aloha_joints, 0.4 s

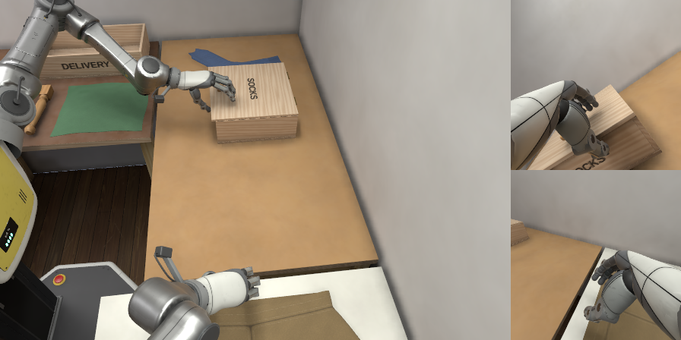R joints 83 79 -82 110 -95 37 -118, 600 -170 930, -3 47 -88, 100 6 0, 53, tips 13 16 134, 25 85 135, 6 85 135, -11 86 131. L joints 41 102 -69 125 -11 -35 114, 602 433 915, 51 1 -86, -86 -2 -51, 75, tips 11 -6 134, 25 -96 136, 7 -97 135, -12 -97 131. Torso joints 587. Base. Camera 621 -522 1697, 7 65 -76, 100 -9 1
[0.714, 1.783, -1.203, 2.187, -0.198, -0.616, 1.982, 0.72, 0.011, -0.006, 0.134, 0.025, -0.096, 0.136, 0.007, -0.097, 0.135, -0.012, -0.097, 0.131, 1.457, 1.376, -1.431, 1.920, -1.660, 0.640, -2.068, 0.51, 0.013, 0.016, 0.134, 0.025, 0.085, 0.135, 0.006, 0.085, 0.135, -0.011, 0.086, 0.131, 0.587, 0.000, 0.000, 0.000]

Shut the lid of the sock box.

[0.734, 1.926, -1.182, 2.302, -0.075, -0.584, 1.940, 0.72, 0.011, -0.005, 0.134, 0.025, -0.097, 0.135, 0.007, -0.097, 0.135, -0.012, -0.097, 0.131, 1.457, 1.376, -1.431, 1.920, -1.660, 0.640, -2.068, 0.51, 0.013, 0.016, 0.134, 0.025, 0.085, 0.135, 0.006, 0.085, 0.135, -0.011, 0.086, 0.131, 0.588, 0.000, 0.000, 0.000]
